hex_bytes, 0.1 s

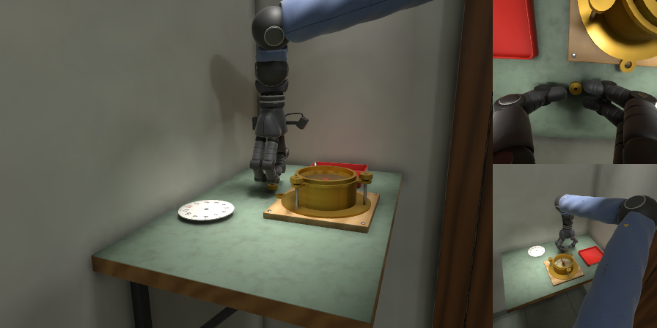R 58 252 874, 0 100 0, -42 0 -91, 24, tips 0 -24 158, 15 23 160, -15 22 160. Base. Camera 279, -1 23 97, 100 3 0

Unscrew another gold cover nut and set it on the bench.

82480D7A97FD800839D6D8007F280080080080080080C7F9800800800
